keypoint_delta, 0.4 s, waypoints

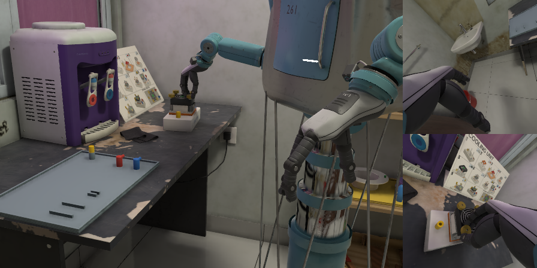R -37 321 1485, 0 100 0, -63 0 78, 17, tips 15 30 124, 23 63 125, 7 62 124. L 177 241 531, 0 100 0, 90 0 43, 96, tips 15 12 123, 21 -106 124, 4 -106 125. Base. Camera 1163, 1 31 95, 100 -2 0

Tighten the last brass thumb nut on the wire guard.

R500501501485500509513500490t503519494i499493498m499492497 L500500500 B500500500
